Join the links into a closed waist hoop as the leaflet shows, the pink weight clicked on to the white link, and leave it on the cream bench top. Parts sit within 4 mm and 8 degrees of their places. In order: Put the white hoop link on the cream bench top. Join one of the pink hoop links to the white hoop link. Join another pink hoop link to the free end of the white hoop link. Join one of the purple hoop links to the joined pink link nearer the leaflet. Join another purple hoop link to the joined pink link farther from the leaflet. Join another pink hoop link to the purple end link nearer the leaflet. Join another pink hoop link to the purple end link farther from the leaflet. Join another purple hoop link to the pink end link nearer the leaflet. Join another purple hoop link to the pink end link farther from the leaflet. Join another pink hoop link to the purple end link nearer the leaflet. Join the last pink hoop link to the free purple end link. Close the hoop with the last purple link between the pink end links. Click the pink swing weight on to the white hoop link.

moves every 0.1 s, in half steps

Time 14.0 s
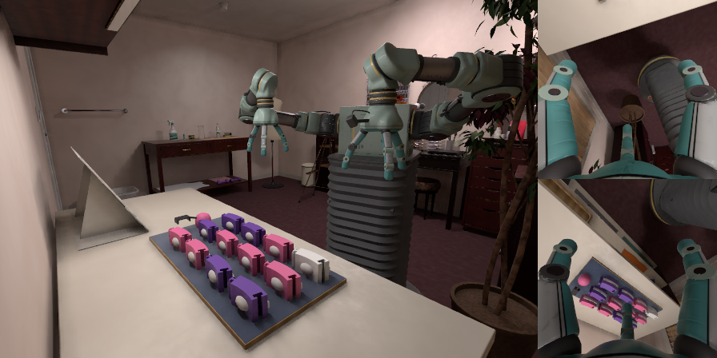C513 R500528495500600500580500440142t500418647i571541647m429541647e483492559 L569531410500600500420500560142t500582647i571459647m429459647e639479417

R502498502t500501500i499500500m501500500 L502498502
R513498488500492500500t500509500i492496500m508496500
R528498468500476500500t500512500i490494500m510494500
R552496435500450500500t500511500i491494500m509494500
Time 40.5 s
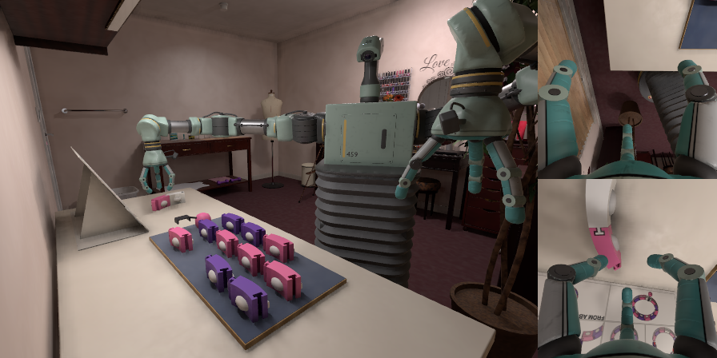C513 R394564502505600498543496410063t500461647i535520646m466519647e454506536 L576531349500600500407500536142t500582647i571459647m429459647e641480373

R580488361500412502500m499501500
R581494359500404502500
R584496361500400502500
R584496363498398502500
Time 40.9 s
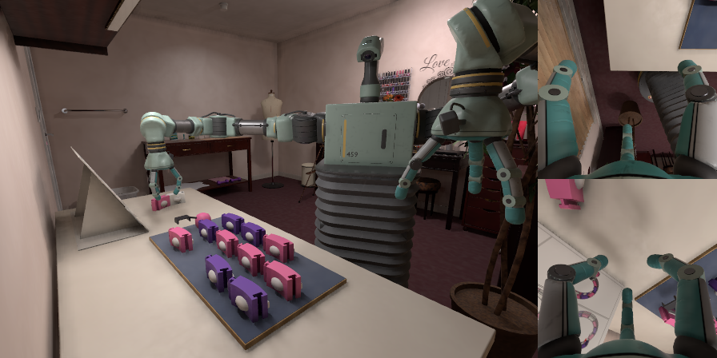C513 R408563477503600501586498449063t500461647i535520646m465520647e452507532 L575531349500600500407500536142t500582647i571459647m429459647e641480373

R584498363498396500500
R582498361498396500500
R582498361498396500500e476514406 Le494502499
R582496361496400502500
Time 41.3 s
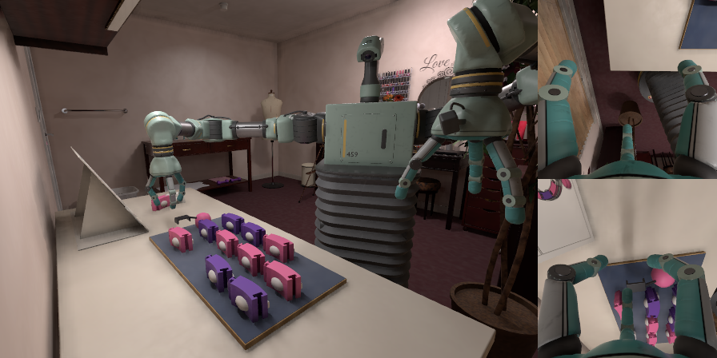C513 R422564452502600502600498510063t500461647i535520646m465520647e448510519 L575531349500600500407500536142t500582647i571459647m429459647e641480373

R582494361496404502500
R582496365496412500500
R579500371498420500500
R565508393498436500500
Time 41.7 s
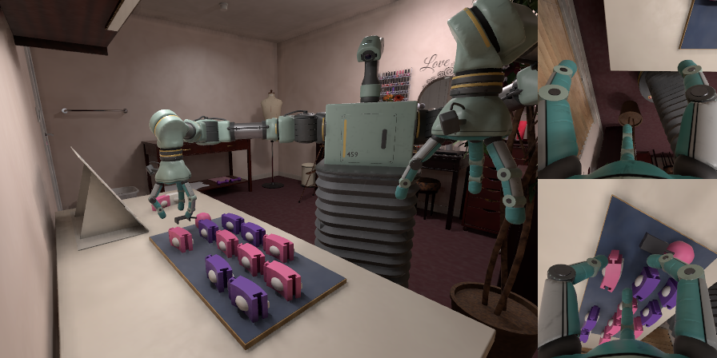C513 R436564428500600501580499559063t500461647i535520646m465520647e446511500 L575531349500600500407500536142t500582647i571459647m429459647e641480373

R547518422498456500500
R527520456498476500500
R514514482
hold
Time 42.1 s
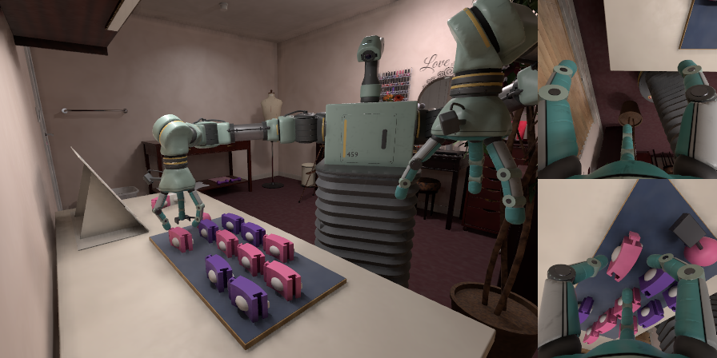C513 R441567420500600500570500571063t500461647i535520646m465520647e446513491 L575531349500600500407500536142t500582647i571459647m429459647e641480373

hold
hold
hold
R504512501
R504526501
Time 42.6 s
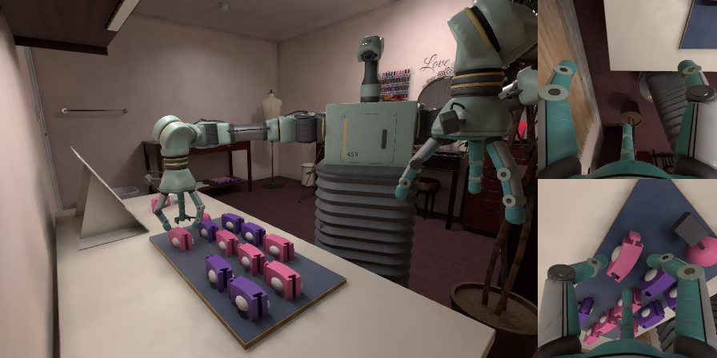C513 R441569420500600500571500571063t500461647i535520646m465520647e446513491 L575531349500600500407500536142t500582647i571459647m429459647e641480373

R504536501
R504534501
R504524501
R502514502t500504500i497498500m504498500
